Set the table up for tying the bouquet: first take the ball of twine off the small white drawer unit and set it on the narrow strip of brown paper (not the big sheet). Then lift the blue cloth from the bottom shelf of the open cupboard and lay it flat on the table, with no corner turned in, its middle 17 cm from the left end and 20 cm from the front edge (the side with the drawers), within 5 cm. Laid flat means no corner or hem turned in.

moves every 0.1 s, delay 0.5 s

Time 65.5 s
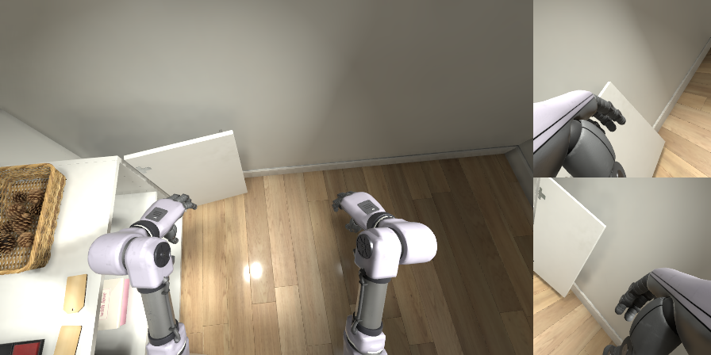C569 R556667282500600500463500593040t515519624i523574625m505574625r487574622l466575609e551653189 L445667278500600500469500405085t515504624i525403626m505403625r485403622l462404606e454653186

R500521500e500521500 L500521500e500521500
R500522499e500521499 L500522499e500521499
R500521500e500521500 L500521500e500521500
R500519500e500521501 L500519500e500521501
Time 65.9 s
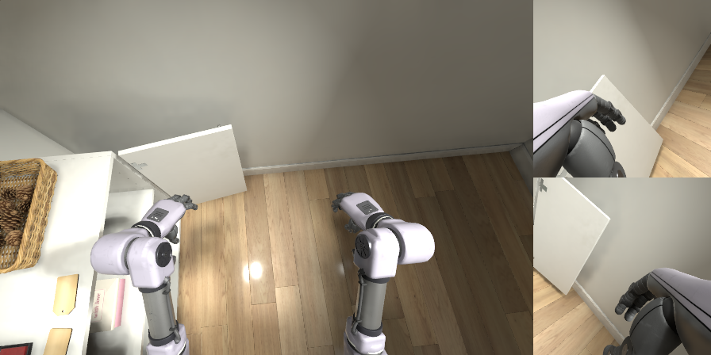C569 R556669282500600500463500593040t515519624i523574625m505574625r487574622l466575609e551653188 L445669278500600500469500405085t515504624i525403626m505403625r485403622l462404606e454653185

R500521500e500522500 L500521500e500522500
R500523500e500522500 L500523500e500522500
R500522500e500522500 L500522500e500522500
R500520500e500521501 L500520500e500521501
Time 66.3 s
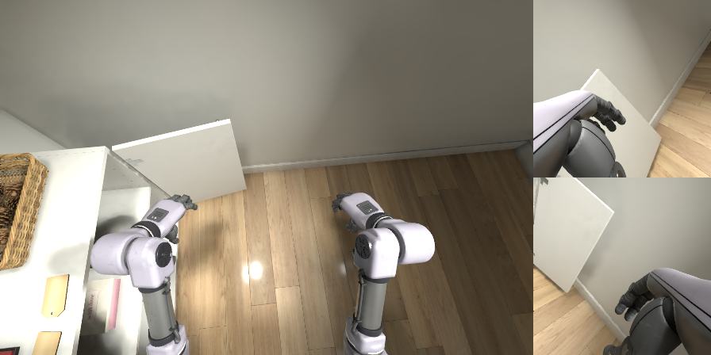C569 R556669282500600500463500593040t515519624i523574625m505574625r487574622l466575609e551652188 L445669278500600500469500405085t515504624i525403626m505403625r485403622l462404606e454653185

R500521500e500522500 L500521500e500522500
R500522500e500522500 L500522500e500522500
R500522500e500522500 L500522500e500522500
R500522500e500522500 L500522500e500522500
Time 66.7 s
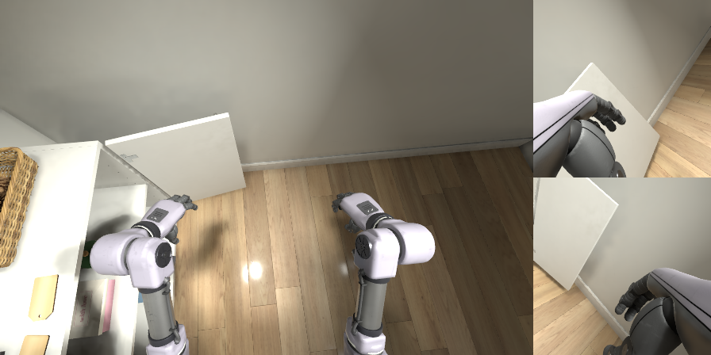C569 R556669282500600500463500593040t515519624i523574625m505574625r487574622l466575609e551652188 L445669278500600500469500405085t515504624i525403626m505403625r485403622l462404606e454653185

R500521500e500521500 L500521500e500521500
R500521500e500521500 L500521500e500521500
R500521500e500521500 L500521500e500521500
R500520500e500521500 L500520500e500521500
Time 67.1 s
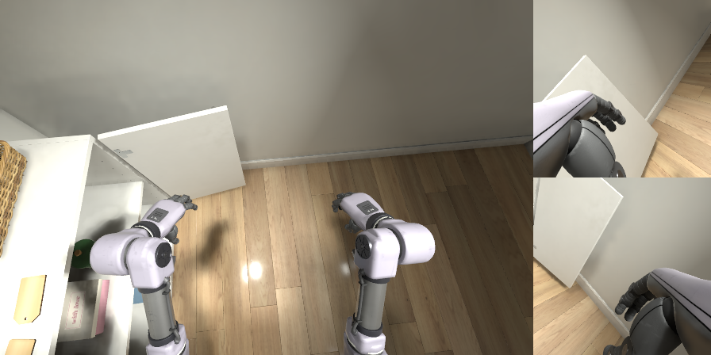C569 R556669282500600500463500593040t515519624i523574625m505574625r487574622l466575609e551653188 L445669278500600500469500405085t515504624i525403626m505403625r485403622l462404606e454653185

R500521500e500522500 L500521500e500522500
R500522500e500522500 L500522500e500522500
R500521500e500521500 L500521500e500521500
R500521500e500521500 L500521500e500521500
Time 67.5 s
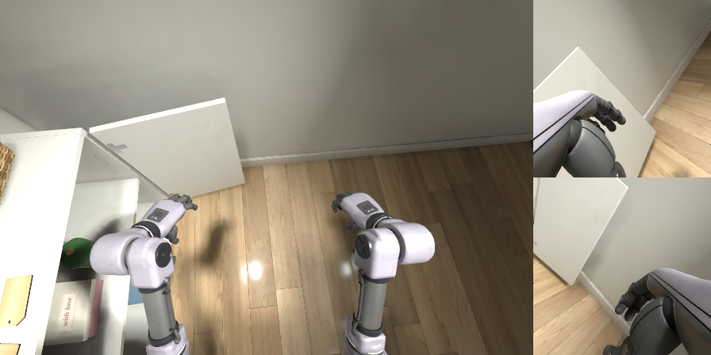C569 R556669282500600500463500593040t515519624i523574625m505574625r487574622l466575609e551652188 L445669278500600500469500405085t515504624i525403626m505403625r485403622l462404606e454653185

R500520500e500522501 L500520500e500522501
R500517500e499522502 L500517500e501522503
R500513500e499520503 L500513500e501520503
R500508500e499512502 L500508500e500512502
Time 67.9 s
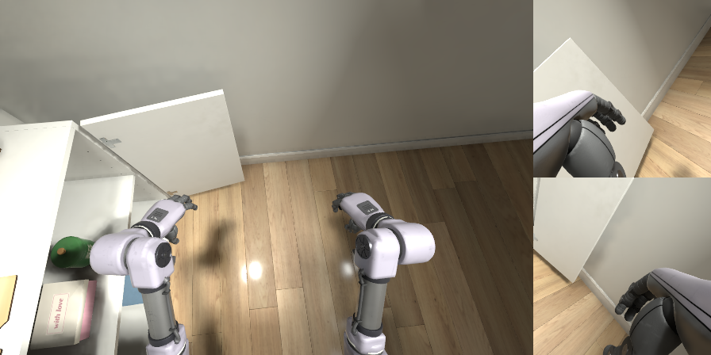C569 R556669282500600500463500593040t515519624i523574625m505574625r487574622l466575609e551652188 L445669278500600500469500405085t515504624i525403626m505403625r485403622l462404606e454653185

R500504500 L500505500
hold
L500501500
hold
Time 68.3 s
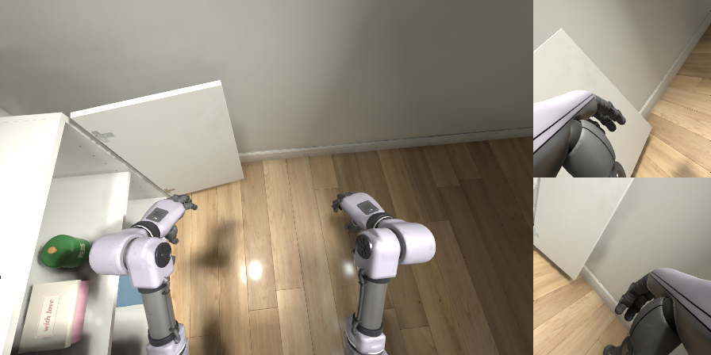C569 R556667282500600500463500593040t515519624i523574625m505574625r487574622l466575609e551652189 L445667278500600500469500405085t515504624i525403626m505403625r485403622l462404606e454652186

hold
R500501500 L500501500
R500504500e500504500 L500503500e500504500
R500508500e500508500 L500508500e500508501
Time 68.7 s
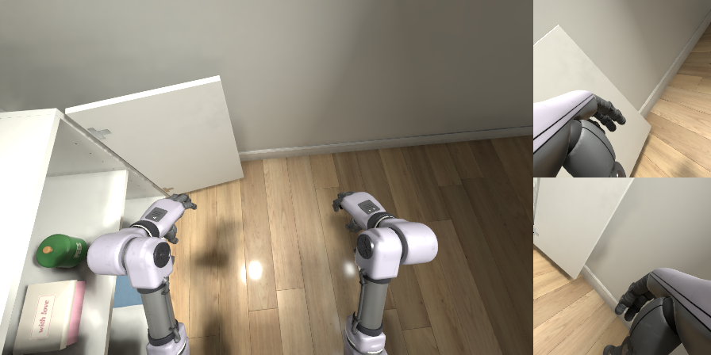C569 R556667282500600500463500593040t515519624i523574625m505574625r487574622l466575609e551652189 L445667278500600500469500405085t515504624i525403626m505403625r485403622l462404606e454652186

R500512500e500513501 L500512500e500513501
R500516500e500516501 L500516500e500516500
R500520500e500520500 L500520500e500520500
R500524500e500521499 L500524500e500521499
R500527500e501521497 L500527500e499521497
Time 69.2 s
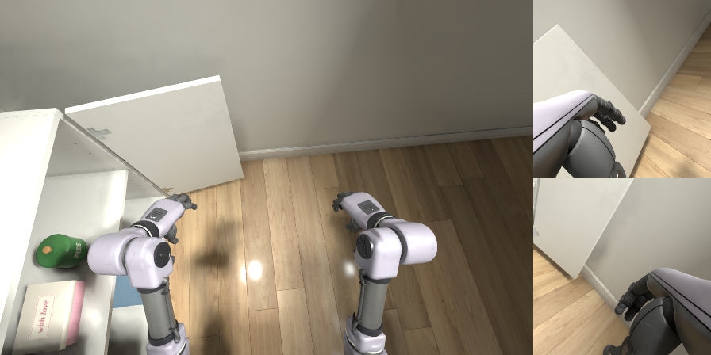C569 R556667282500600500463500593040t515519624i523574625m505574625r487574622l466575609e551652189 L445667278500600500469500405085t515504624i525403626m505403625r485403622l462404606e454652186

R500526500e501521497 L500526500e499521497
R500523500e500521499 L500523500e500521499
R500522500e500522500 L500522500e500522500
R500522500e500522500 L500522500e500522500
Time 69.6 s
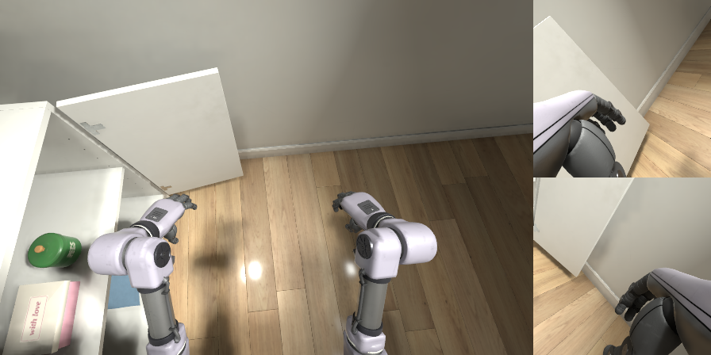C569 R556667282500600500463500593040t515519624i523574625m505574625r487574622l466575609e551652189 L445667278500600500469500405085t515504624i525403626m505403625r485403622l462404606e454652186

R500522500e500522500 L500522500e500522500
R500521500e500522501 L500521500e500522501
R500521500e500522500 L500521500e500522500
R500521500e500522500 L500521500e500522500
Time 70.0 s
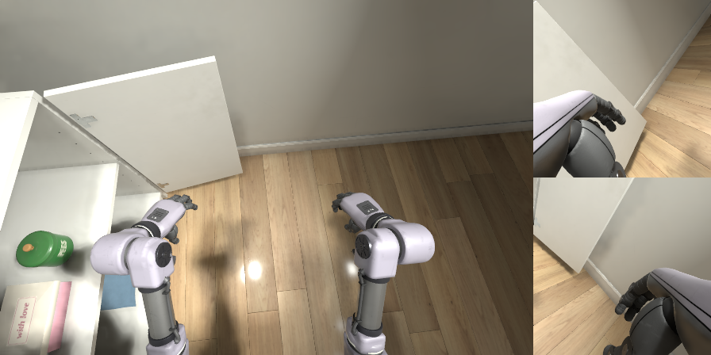C569 R556669282500600500463500593040t515519624i523574625m505574625r487574622l466575609e551651188 L445669278500600500469500405085t515504624i525403626m505403625r485403622l462404606e454652185

R500522500e500522500 L500522500e500522500
R500523500e500522500 L500523500e500522499
R500522500e500522500 L500522500e500522500
R500520500e500521500 L500520500e500521501
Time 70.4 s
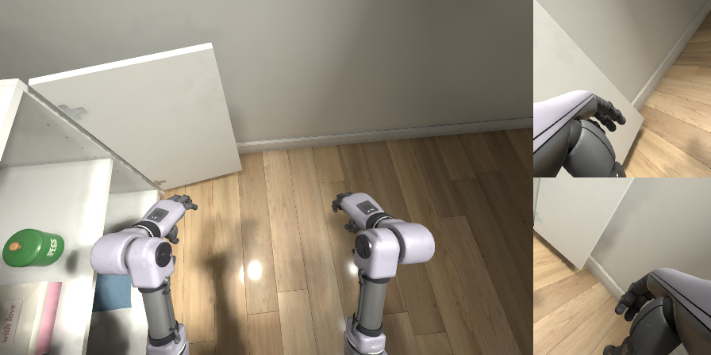C569 R556669282500600500463500593040t515519624i523574625m505574625r487574622l466575609e551651188 L445669278500600500469500405085t515504624i525403626m505403625r485403622l462404606e454652185

R500521500e500521500 L500521500e500521500
R500521500e500521500 L500521500e500521500
R500522500e500521500 L500522500e500521500
R500522500e500521500 L500521500e500521500
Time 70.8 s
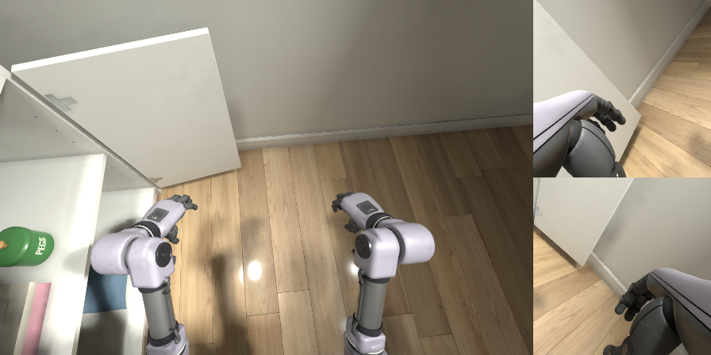C569 R556669282500600500463500593040t515519624i523574625m505574625r487574622l466575609e551651188 L445669278500600500469500405085t515504624i525403626m505403625r485403622l462404606e454652185

R500520500e499521500 L500520500e500521500
R500519500e499521500 L500519500e500521500
R500521500e500521500 L500521500e500521500
R500522500e500522500 L500523500e500522500
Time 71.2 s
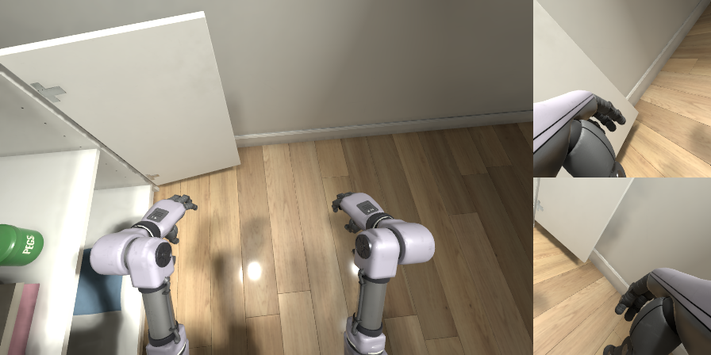C569 R556669282500600500463500593040t515519624i523574625m505574625r487574622l466575609e551651188 L445669278500600500469500405085t515504624i525403626m505403625r485403622l462404606e454652185

R500521500e500521500 L500521500e500521500
R500521500e500521500 L500520500e500521500
R500521500e500521500 L500520500e500521500
R500519500e500521501 L500520500e500521500
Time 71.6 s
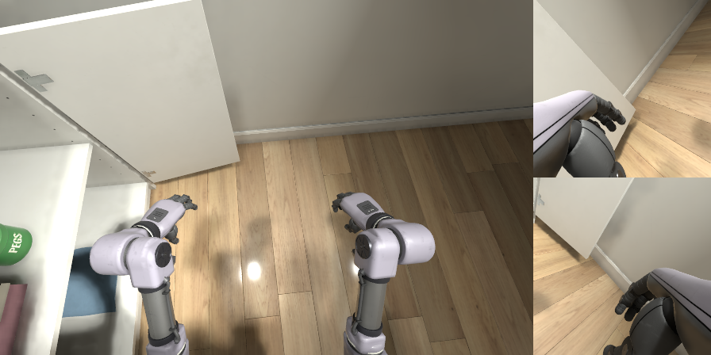C569 R556669282500600500463500593040t515519624i523574625m505574625r487574622l466575609e551651188 L445668278500600500469500405085t515504624i525403626m505403625r485403622l462404606e454652185

R500518500e499522502 L500518500e501522502
R500513500e499520503 L500513500e501520503
R500509500e499514502 L500509500e501514502
R500504501 L500505500
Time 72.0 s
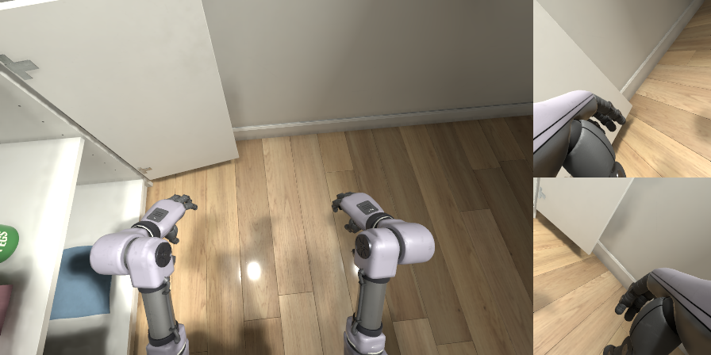C569 R556669282500600500463500593040t515519624i523574625m505574625r487574622l466575609e551651188 L445668278500600500469500405085t515504624i525403626m505403625r485403622l462404606e454652185

hold
R500501500 L500501500
hold
hold
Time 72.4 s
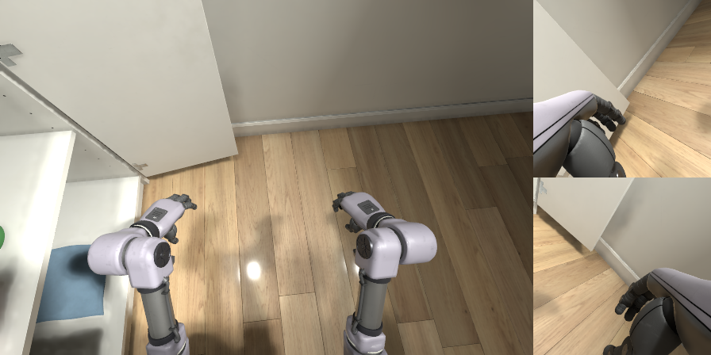C569 R556667282500600500463500593040t515519624i523574625m505574625r487574622l466575609e551652189 L445667278500600500469500405085t515504624i525403626m505403625r485403622l462404606e454652186

L497501500500497500500t500499500l500501500
L494502499500493500500t500495500i500503500m500504500r500504500l501503501
L491504499500489501500t500492500i499507500m500507500r501507500l501506502
L489505498501487501500t500490500i499509500m500510500r501509500l502508502
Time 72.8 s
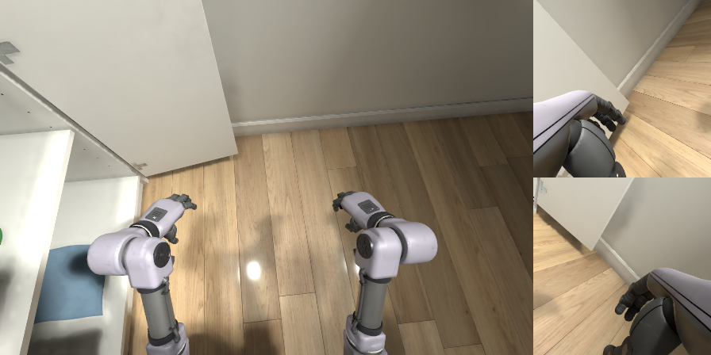C569 R556667282500600500463500593040t515519624i523574625m505574625r487574622l466575609e551652189 L445667278500600500469500405085t515504624i525403626m505403625r485403622l462404606e454652186

L488505498501484501500t500490500i499510500m500511500r501510500l502509502
L486505498501483501500t500489500i499510500m500511500r501510500l502508501
L485506498500481501500t500496500i500504500m500505500r500505500l501506500
L484506498501481501500t500497500i500504500m500504500r500505500l501504500
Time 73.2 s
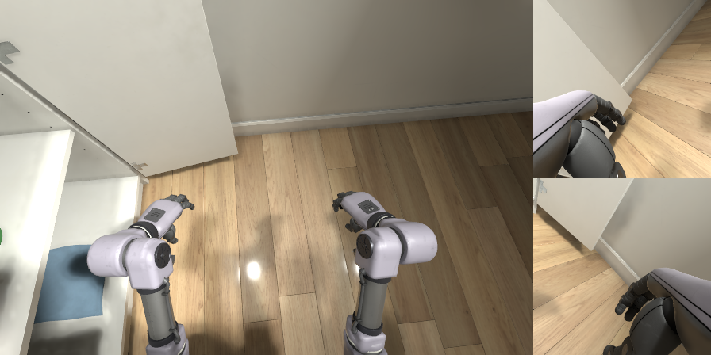C569 R556667282500600500463500593040t515519624i523574625m505574625r487574622l466575609e551652189 L442668278500600500477500403077t515499624i525407626m505407625r485407622l462408608e455651184

L484506498501481501500t500498500i500502500m500501500
L485506498501481501500t501486498i499508499m500505499
L485506498500481501500t500499500i500502500m500501500
L485506498500481501500t500502500
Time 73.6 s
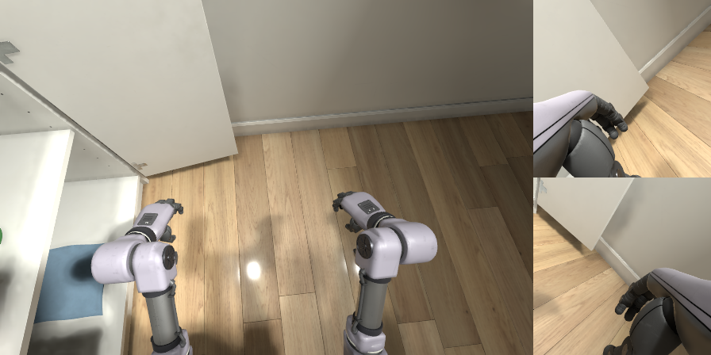C569 R556667282500600500463500593040t515519624i523574625m505574625r487574622l466575609e551652189 L437670277499600501501501400053t515487624i524418626m505419626r486418622l465419609e457650181

L484506499501481501500i500498500
L484506499501481501500
L484506498501481502500
L485506498500481502500
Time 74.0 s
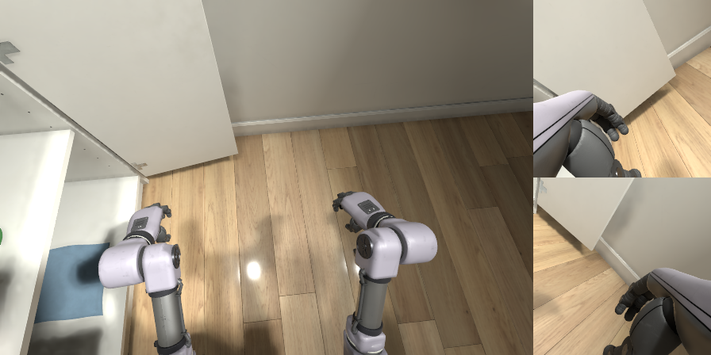C569 R556667282500600500463500593040t515519624i523574625m505574625r487574622l466575609e551652189 L430672276498600501529502404041t515479624i523424625m505423625r486421622l465421609e459650179

L485506498500481501500
L485506498501481501500
L484506498501481501500
L484505498500481501500
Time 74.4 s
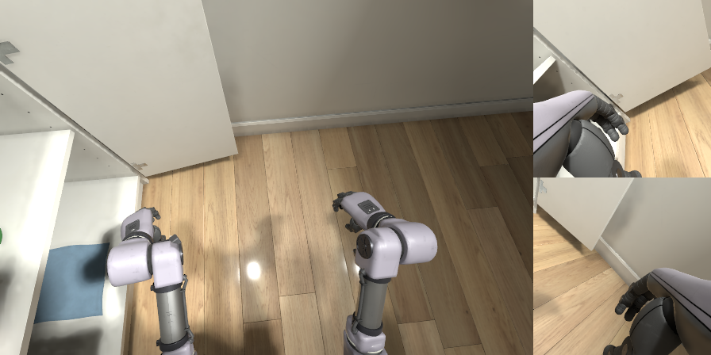C569 R556667282500600500463500593040t515519624i523574625m505574625r487574622l466575609e551652189 L423675276496600502554503416048t515484624i523422625m505421625r486421622l465421609e458650179

L484505499500481501500
L484506499500481501500
L484506498501481501500
L484506498501481501500
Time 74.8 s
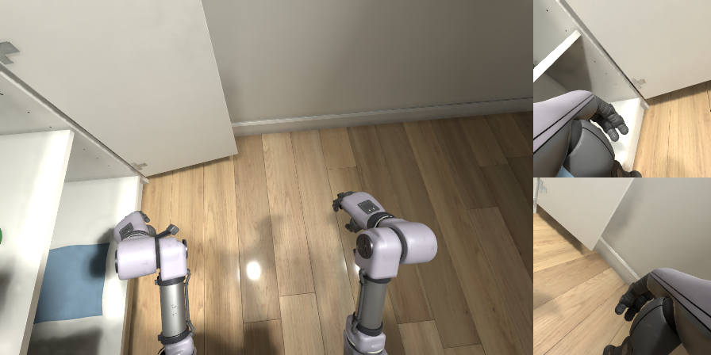C569 R556667282500600500463500593040t515519624i523574625m505574625r487574622l466575609e551652189 L417677275495600501575505434048t515484624i523422625m505421625r486421622l465421609e456651181

L484506498500481501500
L485505498500481501500
L485505498500481501500
L485506499500481501500
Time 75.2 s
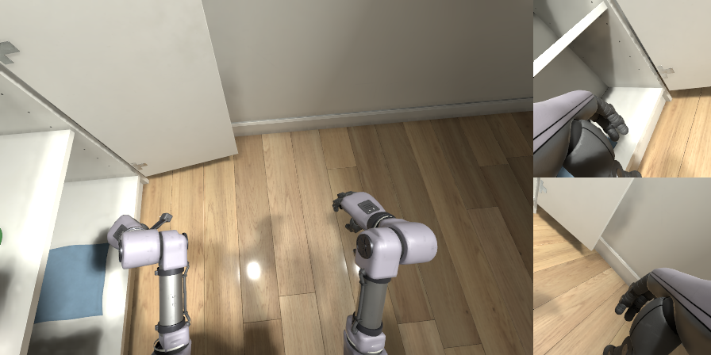C569 R556667282500600500463500593040t515519624i523574625m505574625r487574622l466575609e551652189 L410679274494600501590506457048t515484624i523422625m505421625r486421622l465421609e452652185

L484506499500481501500
L484505499501481501500
L485505498501482501500
L487505498500484501500
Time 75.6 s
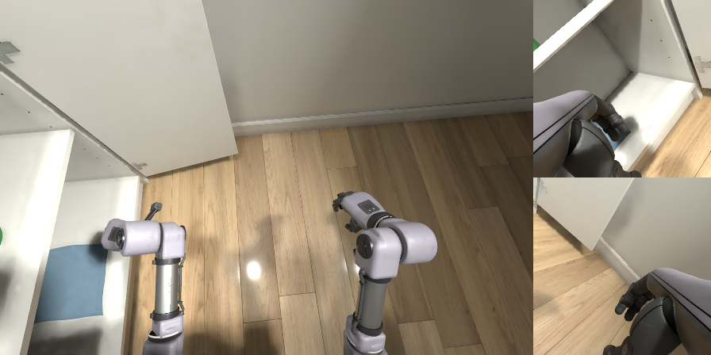C569 R556667282500600500463500593040t515519624i523574625m505574625r487574622l466575609e551652189 L404682273493600500598507484048t515484624i523422625m505421625r486421622l465421609e446653190

L489504499500486500500
L491503499500488500500
L492503499500490500500
L494502499500493500500
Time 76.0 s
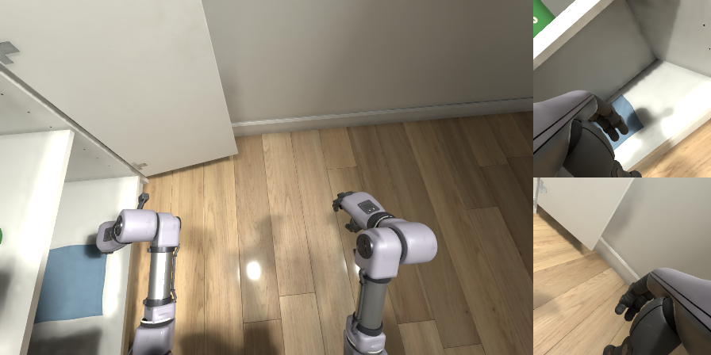C569 R556667282500600500463500593040t515519624i523574625m505574625r487574622l466575609e551652189 L397684272492600499599508511048t515484624i523422625m505421625r486421622l465421609e440653196

hold
L499500500
hold
hold
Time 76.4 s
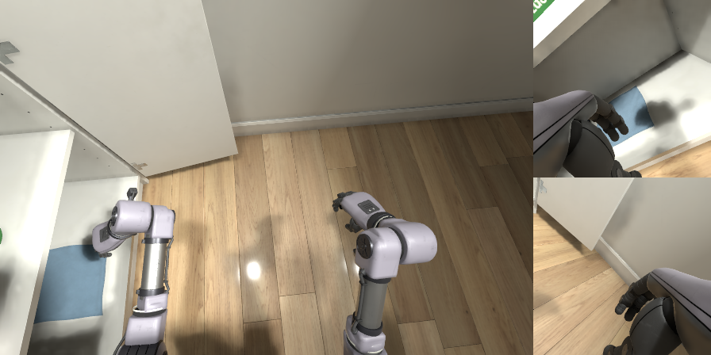C569 R556667282500600500463500593040t515519624i523574625m505574625r487574622l466575609e551652189 L393686272492600498595508529048t515484624i523422625m505421625r486421622l465421609e436653201

L493505499500497501500
L485510497500495500500
L477515496501493500500
L471518495501491500500
L465524493501488500500
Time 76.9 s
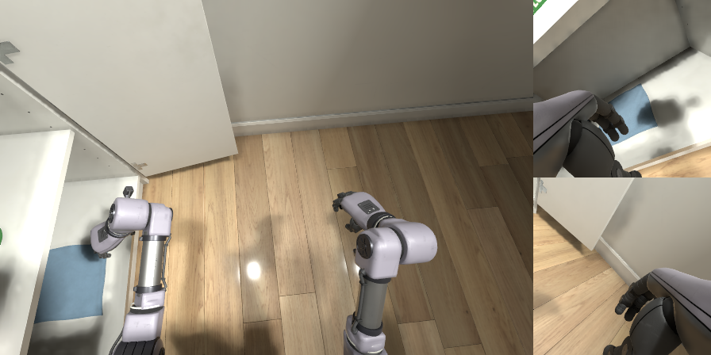C569 R556667282500600500463500593040t515519624i523574625m505574625r487574622l466575609e551652189 L392686272492600497594508532048t515484624i523422625m505421625r486421622l465421609e435652202

L460527492501487500500
L457529492502486500500
L455529492502485500500
L461526493502483500500
